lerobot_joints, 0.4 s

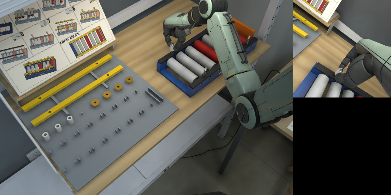R joints -11 13 102 16 -80 -21, 618 180 104, 1 4 -100, 82 57 3, 4, tips 20 39 148, 21 71 150, 8 54 76, -13 52 67. Torso joints 790. Base. Camera -195 378 855, 60 -7 -80, -12 -99 -1
{"j1.pos": -10.9, "j2.pos": 13.2, "j3.pos": 102.3, "j4.pos": 15.9, "j5.pos": -80.2, "j6.pos": -21.0, "grip.pos": 4, "thumb_x.pos": 19.8, "thumb_y.pos": 39.2, "thumb_z.pos": 148.5, "index_x.pos": 21.2, "index_y.pos": 71.4, "index_z.pos": 150.5, "middle_x.pos": 8.1, "middle_y.pos": 53.7, "middle_z.pos": 76.3, "ring_x.pos": -13.4, "ring_y.pos": 52.2, "ring_z.pos": 67.4, "t1.pos": 789.5, "forward.pos": 0.0, "left.pos": 0.0, "turn_left.pos": 0.0}

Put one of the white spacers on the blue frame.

{"j1.pos": -10.9, "j2.pos": 12.2, "j3.pos": 100.3, "j4.pos": 16.1, "j5.pos": -77.2, "j6.pos": -21.9, "grip.pos": 0, "thumb_x.pos": 21.4, "thumb_y.pos": 49.1, "thumb_z.pos": 145.5, "index_x.pos": 22.7, "index_y.pos": 62.4, "index_z.pos": 147.0, "middle_x.pos": 8.0, "middle_y.pos": 53.1, "middle_z.pos": 76.9, "ring_x.pos": -13.4, "ring_y.pos": 52.3, "ring_z.pos": 67.4, "t1.pos": 789.6, "forward.pos": 0.0, "left.pos": 0.0, "turn_left.pos": 0.0}
